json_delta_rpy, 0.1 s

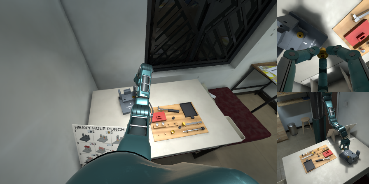R 576 -294 197, -10 1 -99, -99 4 10, 19, tips 0 -17 152, 15 9 152, -16 9 152. Base. Head -26 50. Camera 99 -34 835, 57 -29 -77, -44 -90 0

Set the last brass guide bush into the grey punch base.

{"arm": {"position": {"x": 10.5, "y": 18.0, "z": -10.6}, "rotation": {"roll": -0.3, "pitch": -0.7, "yaw": -0.8}, "grip": 0.02}}
